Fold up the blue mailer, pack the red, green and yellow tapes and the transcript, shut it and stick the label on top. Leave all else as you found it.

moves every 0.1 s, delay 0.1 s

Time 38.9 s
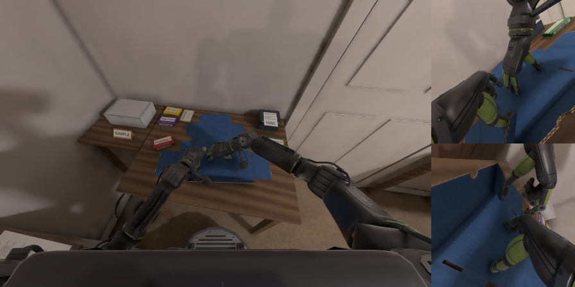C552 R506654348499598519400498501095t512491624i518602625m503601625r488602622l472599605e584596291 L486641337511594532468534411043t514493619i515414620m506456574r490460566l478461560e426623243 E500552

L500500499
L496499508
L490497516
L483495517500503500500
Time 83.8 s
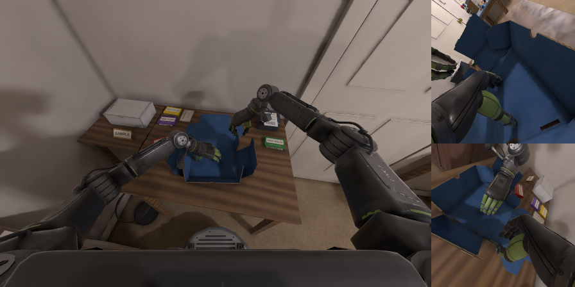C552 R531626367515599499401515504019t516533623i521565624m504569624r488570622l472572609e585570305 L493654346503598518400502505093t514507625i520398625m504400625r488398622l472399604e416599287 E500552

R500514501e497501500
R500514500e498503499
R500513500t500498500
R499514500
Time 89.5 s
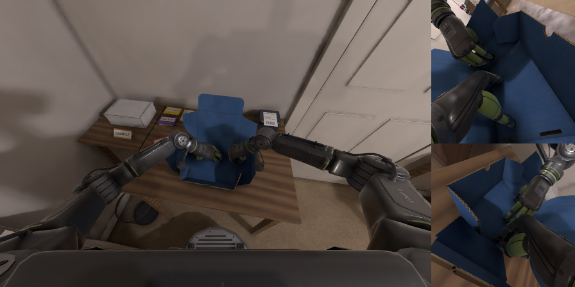C552 R528646341517597517402515515000t516539624i522552624m504551623r488551620l472550609e603581290 L493654345503598518400502506095t512506624i522396625m504397624r488398622l472399604e416599288 E500552

R502508497498502499500 Lt503486502i498510502m500506501
R501512491498505500500
R499514485498507500500 Lt503487502i498509502m500505501
R500512487 Lt503491502i499508502m500504501
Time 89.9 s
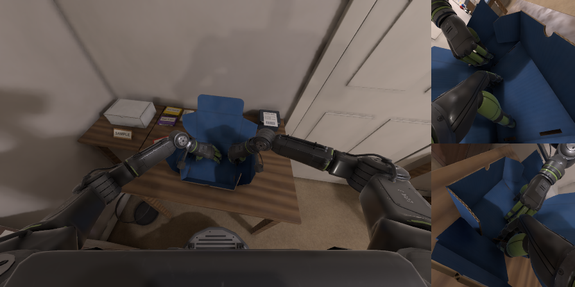C552 R528647340517597516403514518000t516539624i522552624m504551624r488551620l472550610e604582289 L493654345503598518400502506095t512506624i522396625m504398625r488398622l472399604e416599288 E500552

R501507491497503500500t507534482m500491496r501497499l501499499 Lt503494502i499506502m500502501
Lt502496501i499505501
R501504494 Lt502497501m499501501
L496512499t502498501i499504501
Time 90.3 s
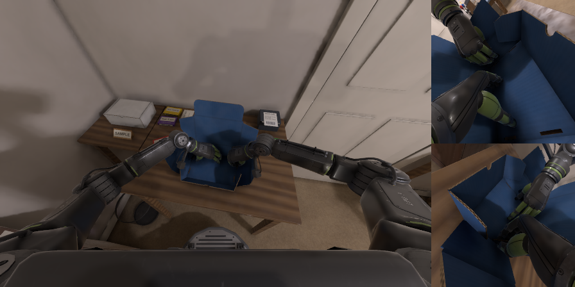C552 R527649338518597516403514522000t514539624i522551624m503552624r488552621l472550609e604583287 L493654345503598518400502506093t513506625i522396625m505399625r488398622l472399604e416599287 E500552

L496503499t502499500i499503501m499500500
L495491498t502496500i499508501m499507501r500505500l500504502
L495475493499500504500t502492499i500514500m500513500r500511500l500510504
L496461487499502505500i500512500m500512500r500511500l500509504
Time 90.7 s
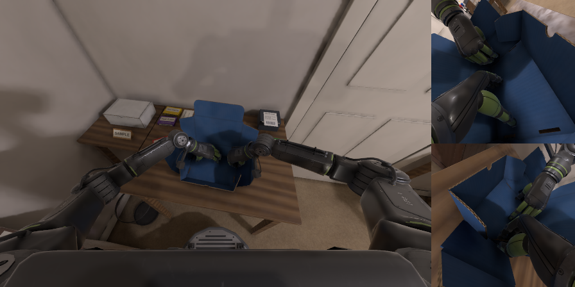C553 R527649336518597515403514522000t515539624i522551624m503551624r488551621l472550609e604583286 L492651344501599517400500505086t515504625i521403626m504403625r488401622l472401605e413597287 E500552

L495458483499503506500i500511500m500512500r500511500l500507503e486481509
L493460483498503506500t500495499i500513500m500512500r500511500l500515501
L488466484498503506500t500489500i500512500m500512500r500511500
L481472485498503506500t500488500i500511500m500507500r500512500l500510499
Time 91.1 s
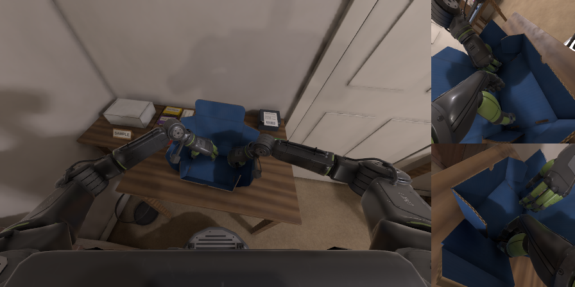C553 R527648336518597515404515522000t515539624i522551624m503551624r488551620l473549609e604583286 L488634337493598516401491510060t515494624i521419625m504420625r488416622l472418610e407589290 E500552

L474482486497503505500t500489500i500505500m500505500r500505500l500504500
L470491488498503504500t500501500i500501500m500501500r500505500
L468497490498503504500t500491499i500506499m500505499
L469500490498502505500t500496500i500504500m500504500r500505500l500503500
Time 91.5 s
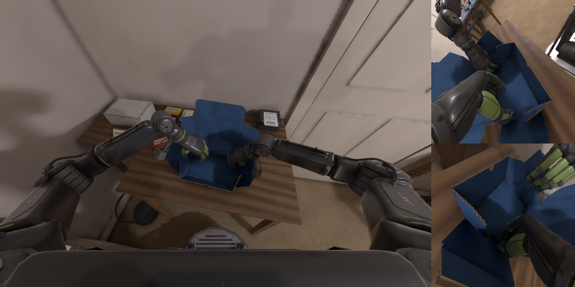C553 R527649336518597515404515522000t515539624i522551624m503551624r488551620l473549609e604583286 L478628332487598514402485514043t515484625i521426625m504426625r488424622l472424609e401585288 E500552

L474506492499502504500t500495500m500504500
L480511494499502503500i500499500m500499500
L488514497t500490498i500505499m500502499
Rt508534482i497482491m502492498 L496516498t500497500i501500500m500501500
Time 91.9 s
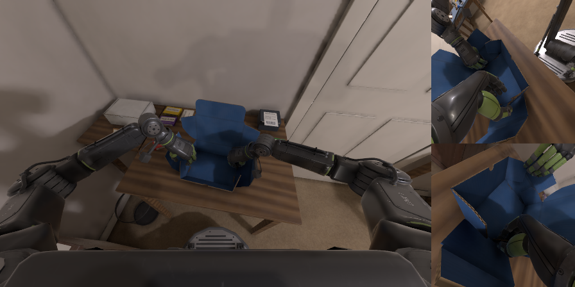C553 R527649336518597515404515522000t515539624i522551624m503551624r488551620l473549609e604583286 L466630329482598513404480518034t515479624i521430625m504429625r488429622l472427609e394583283 E500552

L500517499t500494499i500503500m500502500
L501516500t500503501i500498501m500500501
Ri498483491 L500516499
L500515499i500498500
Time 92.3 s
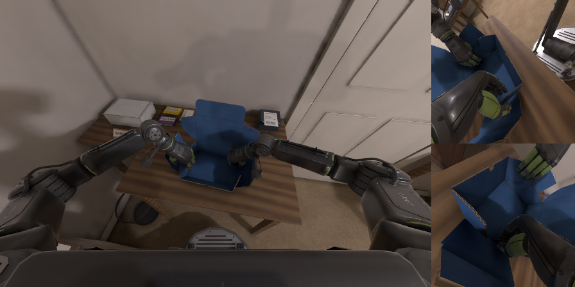C553 R527649336518597515404515522000t515539624i521551624m505551625r488551620l473549609e604583286 L465638329481597512404479518027t515473624i521432625m504431625r488429622l472427609e395585281 E500552

L500509499
hold
hold
L501499499t500495500i500505500m500506500r500506500l500505500
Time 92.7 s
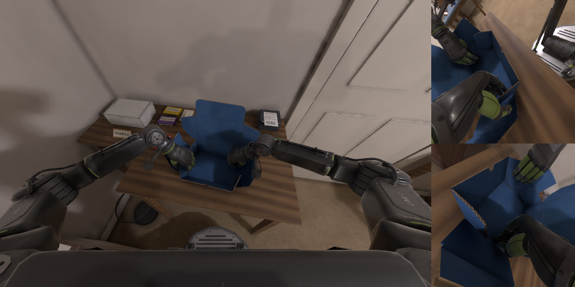C553 R527649336518597515404515522000t516539624i522551624m505551625r488551620l473549609e604583286 L465642329481597512404479518031t515476624i521430625m504430626r488429622l472427609e395587280 E500552

hold
Lt500495500i500505500m500506500r500506499l500505500
Lt500495500i500505500m500506500r500506499l501506500
Lt500496500i500505500m500506500r500506500l501506500
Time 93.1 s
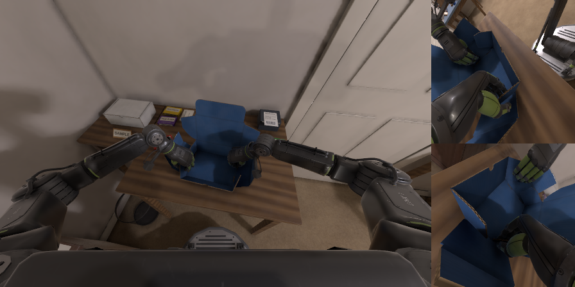C553 R527649336518597515404515522000t516539624i522551624m505551625r488551620l473549609e604583286 L465642329481597512404479518018t515470625i521437625m504438626r488437621l472434609e395587280 E500552

Lt500496500i500505500m500506500l500506500
Lt500495500i500505500m500506500r500505500l500505500
Lt500495500i500505500m500506500r500505500l500505500
Lt500495500i500506500m500506500r500505500l500506500
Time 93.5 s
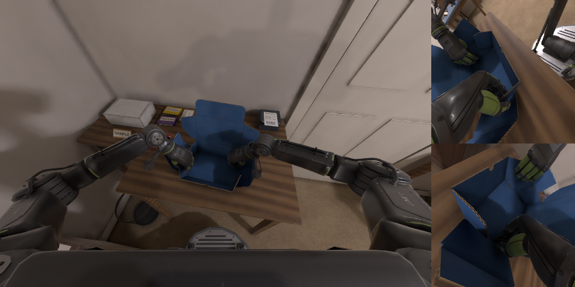C553 R527649336518597515404515522000t516539624i522551624m505551625r488551620l473549609e604583286 L465642329481597512404479518007t515466625i521442626m504445626r488442622l472440609e395587280 E500552

Lt500499499i500502499m500501499r500507500l500507500
Lt501489496i499506497m500502498
Lt502479491i499511495m500505496
Lt503474489i499515494m501508496
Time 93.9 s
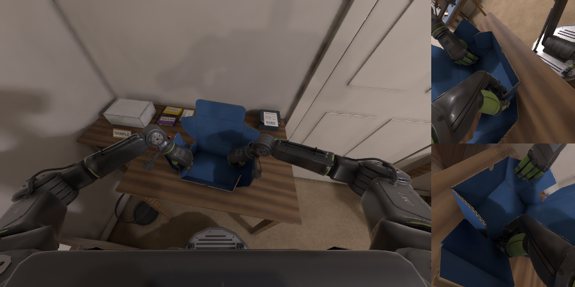C553 R527649336518597515404515522000t516539624i522551624m505551625r488551620l473549609e604583286 L465642329482598512404480518001t516461623i521443625m504447625r488450622l472448609e395587280 E500552

Lt502478490i499516494
Li499516493
Lm500510495
Lr500504498
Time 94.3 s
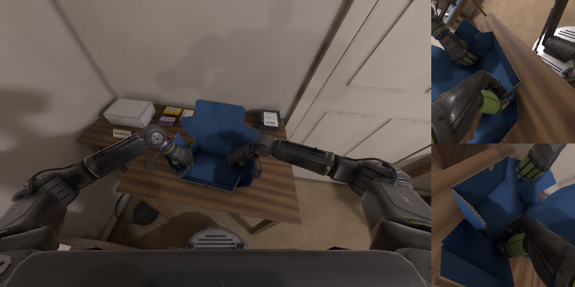C553 R527649336518597515404515522000t516539624i522551624m505551625r488551620l473549609e604583286 L465642329482598513404480518000t516459623i522444625m505446625r488450622l472448609e395587280 E500552

L499500500
L502501503
L506502507
L508503509
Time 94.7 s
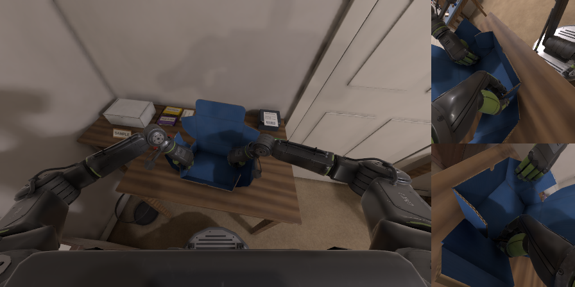C553 R527649336518597515404515522000t516539624i522551624m505551625r488551620l473549609e604583286 L466642330482598512404480518000t516460623i522445625m504447625r487451621l472448609e396587281 E500552

L510505510i498513495m501507496
L510507510
L509508509t503477490i499509496
L506511508
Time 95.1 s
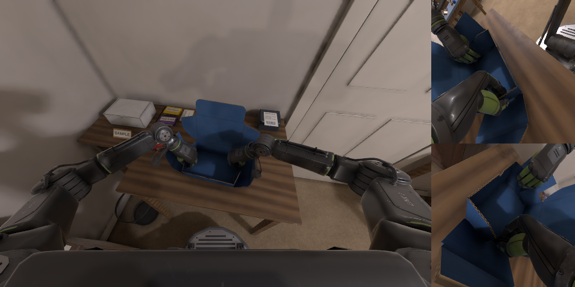C553 R527649336518597515404515522000t516539624i522551624m505551625r488551620l473549609e604583286 L470645334481598512404479518000t515461623i520449624m504448624r487449622l472448609e401589285 E500552

Rt507535481m500492496r500499500 L504512507t503476489i500507497m500506497r502506497
L502509504
Li499506498r502508496
hold
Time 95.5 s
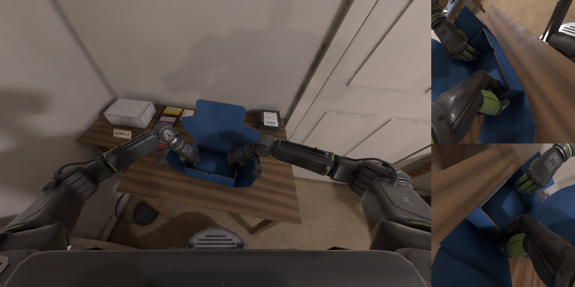C552 R527649337518597515404515522000t515539624i522552624m504551625r488551621l473549609e604583287 L471648337482598512404479518000t515462623i521450623m504448624r488449622l472448609e404590287 E500552

hold
R501504497505501503500t507531485i498485493
R502505495512501506500t507528486i498487493m501493497
R503504495515501505500t507526488i498488494m501494498
R502503495515501503500t506525489i499490495
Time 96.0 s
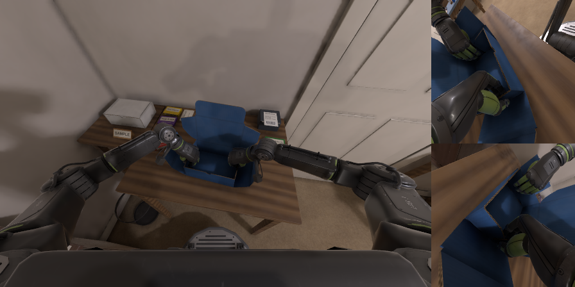C553 R528649336513596526403507524000t515540624i520552624m505552625r488552621l472550609e608585280 L471648337482598512404480518000t515462623i521449623m504448624r488449622l472448609e404590287 E500552

R501503495515502501500t506523490i500491496l502498499
R500502495516503500500t506522491m500494497
R500502495517503498500t506521491
R500501496517503497500i499491497 Li500505498m500505498r501508495
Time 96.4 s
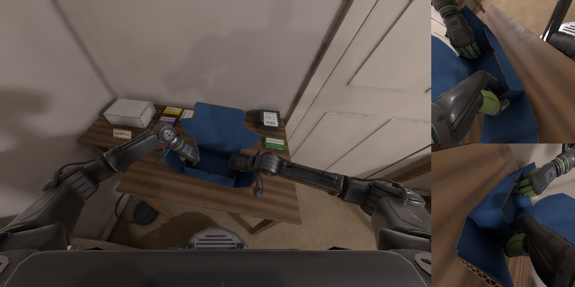C553 R527650335513588545404500527000t516540624i521552624m505552626r488553622l472551609e610590274 L471648337482598512404480518000t515462623i521449623m504448624r488449622l472448609e404590287 E500552

R499501496517503496500t505520492i499492497
R499501496517503495500
R499501496517503495500e492519479
R500501497516502495500
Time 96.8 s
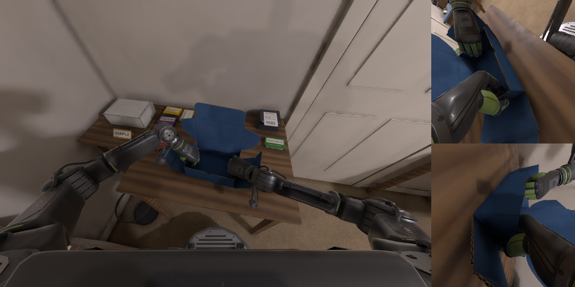C553 R527650335520574564405500530000t516540624i520553625m505553626r488553622l472552610e607599264 L471648337482598512404480518000t515462623i521449623m504448624r487448622l472448609e404590287 E500552

R499500498511502497500t504519492i500493497l503496498
R500501497 L499504499
hold
Rt502519492m500493496l503497499
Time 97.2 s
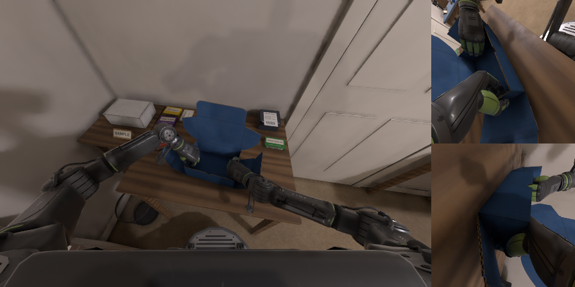C553 R527649334525564573405500533000t517540624i520553624m505553626r488553622l473552609e605603260 L471648337482598512404480518000t514462623i521449623m504448624r487448622l472448609e404590287 E500552

R501502499502499500500
R502502502502496500500 L499504495500495501500t504475489i499504498r502509495
R503502506503492500500 L499504491500491501500
R504503509503490500500t501518493l502498499 L500504488500489500500
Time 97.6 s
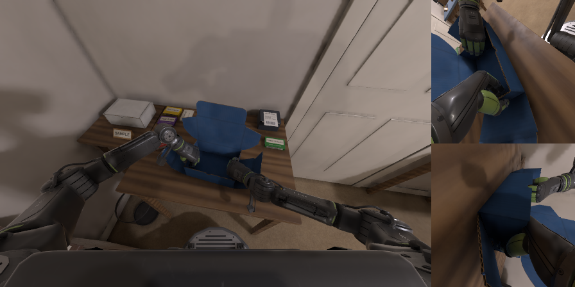C553 R527649335522564574404500528000t517540624i520553625m505553626r488553622l474552609e606602261 L472648336481597512403479514000t514462623i521449623m504448625r487448622l472448609e404590287 E500552

R504503510502490500500 L500504488500489500500
R504503511502490500500 L501504488500489500500
R503503511502490500500 L501504489500489500500
R503504511502490500500t500517493m500493496 L501504489500489500500
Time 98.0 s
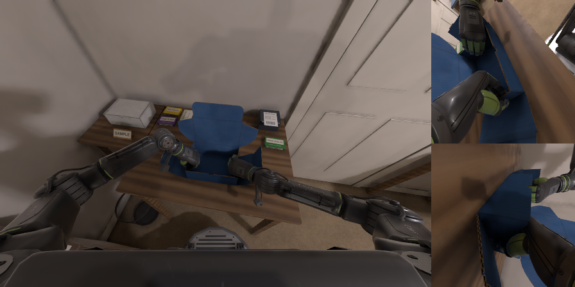C552 R527649340508564576401499511000t517540624i520553625m505553626r488552622l474552609e610595267 L472648332479597509402480498000t514462623i520449623m504448625r487447622l472448609e401592282 E500552

R502504510502491500500 L502504489500490500500t505475489i500503499
R502504507502495500500 L501504492500493500500
hold
hold
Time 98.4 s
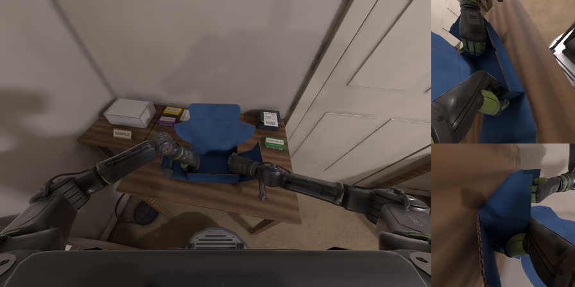C552 R526649342502564577400499503000t517540624i520553625m505553625r488552621l474552609e611591271 L473648330479597507403480489000t514462623i520449623m504447625r487447622l472448609e400593280 E500552

R503503502 L499504497499499501500
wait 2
Rt499517493m500492496r500497499l501498499 Lt505481492i500502499m501504498r501508496
L499503498t502493498i500501500m500502499r501503499
Lt500501500i500499500m500499500r500499500l500499500
Rr501496498 L499499498t500501500i500499500
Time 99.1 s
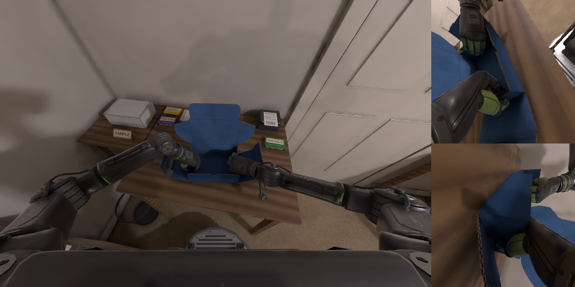C553 R527649342502564577400499503000t516540624i520553625m504553626r488552622l473552609e611591271 L473648329478597507403479489000t514463623i520449624m504447625r487446622l472448609e400593280 E500552

L499483498t500502500i500497500m500497500r500497500l500496500
L499465499t500501500i500499500m500499500r500499500l500498500
Rt499516494r500497499 L493458501501499497500t500508500i500492500m500491500r499487501l500490500
Rt498517494r500498499l499502501 L484460504501498494500t501514501i500481501m500484500r500483500l500484500
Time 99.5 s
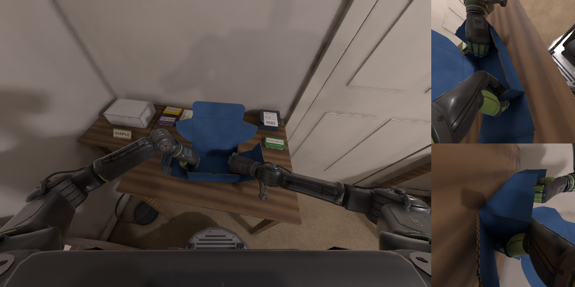C553 R527650342502564577400499503000t516540624i520554625m504552625r488550621l474550608e611591270 L472638329479597507403480488006t514465624i521445624m504444625r487443622l472445609e397589281 E500552

L468467509501496490500i500480500m500484499r501486499
L456476512502495485500i500484499m501486498r501495499l501491500
L451485512502496483500i500491499m501493498r501499499l500494500
Rr500501501l499499500 L454491509501498482500i500498500m500498500r500499500
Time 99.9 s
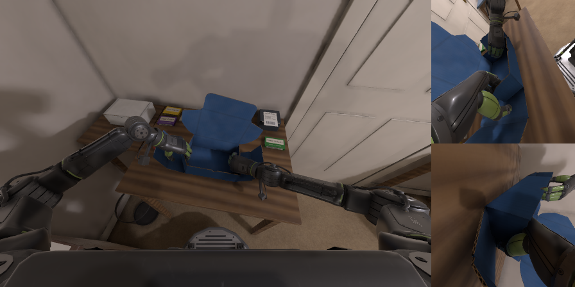C553 R527650342502563577400499503000t516540624i520554625m504551625r488549620l473552609e611591270 L461627332493599508402494483040t515477624i521421625m504425625r487427622l472429609e387583274 E500552

L458495507501500482500i500502500m500504501
L462499506501501482500t501498499i500499500m500499501r500497500l500496500
L464502506500502482500t501487497i500506500m500501500r500498500
L465504505500502483500t502477494i500512500m500503500
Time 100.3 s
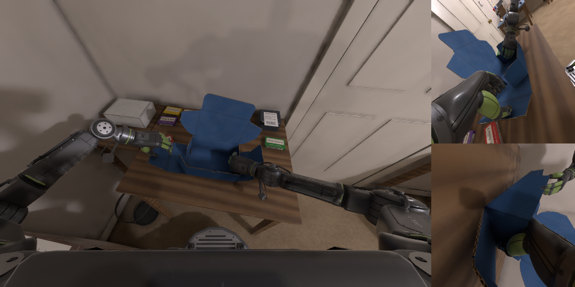C553 R527650343502563577400499503000t516540624i520554625m504552625r488550621l472551609e611591270 L441625337524597508405525483041t515476624i521418624m504423625r488425622l472424610e380581262 E500552

L473510503500502486500t502476492i500515499m500506499e504508499
L481517502500502490500t501487495i500511499m500506499r500502500l500502500
L492525501500501495500t498523506i500498501m500501501
L501528499t498527508r500502500
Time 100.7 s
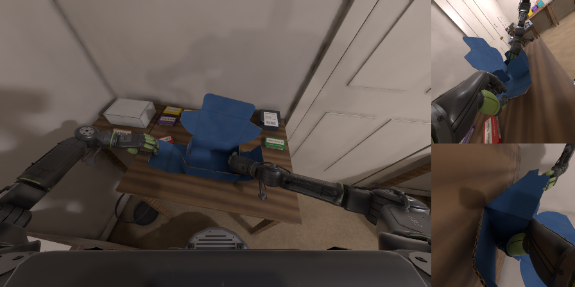C553 R527650343502563577400499503000t516540625i520554625m504552625r488550621l472551609e611591270 L431629339542591507411542485007t517452617i521433624m504428624r488425622l472423610e382584262 E500552

L503518498t498524505
L502504499t500512501
Rt497517492i501492497r500499500l501499500 Lt500504500
Lt500499500
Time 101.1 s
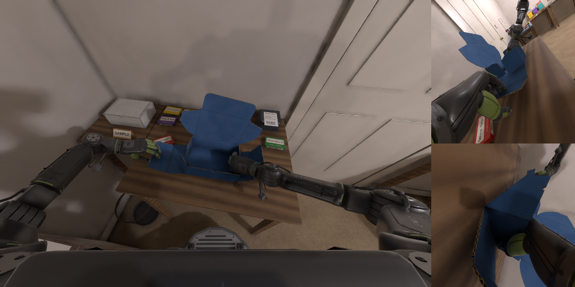C553 R527650343502563577400499503000t516540625i520554625m504552625r488550621l472551609e611591270 L431637338543590507411544485038t515480624i521428625m504427625r488427622l472424610e384588263 E500552

hold
hold
L501498500
L502498501
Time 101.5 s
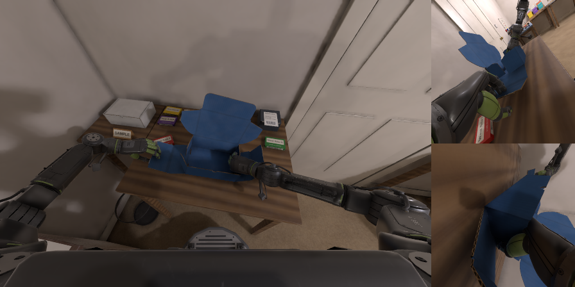C553 R527650343502563577400499503000t516540624i521554625m504551625r488549621l473550609e611591270 L431637338543590507411543485037t515479624i521428625m504427625r488427622l472424610e384587263 E500552

R502502498501499500500 L502499500
hold
hold
hold
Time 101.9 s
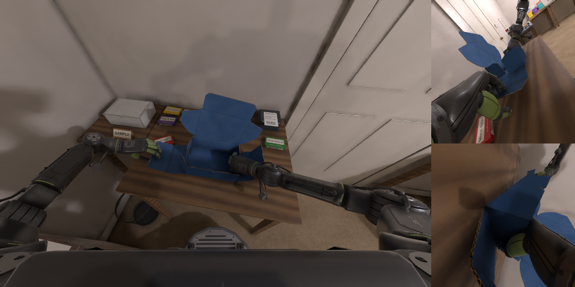C553 R527650343502563577400499503000t516539624i521554625m504551625r488549621l473550609e611591270 L432637339543590507411543485037t515479624i521428625m504427625r488427622l472424610e385588263 E500552

R501502499501500498500 L495498499
R500502499501500496500 L490498499
R499501499501499494500 L492497500
R499501499501499492500 L498497500
